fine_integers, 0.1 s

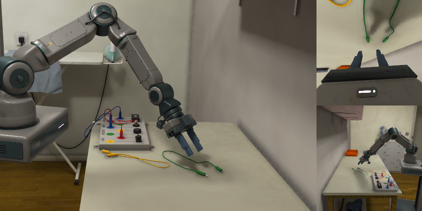R 664 74 81, 59 -34 -73, 55 83 6, 42. Camera 747 -1271 605, -15 95 -27, 99 17 4
66444,7409,8050,7175,22926,-2027,4159

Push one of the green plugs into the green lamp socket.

67411,6828,4962,6264,22346,-2761,4159
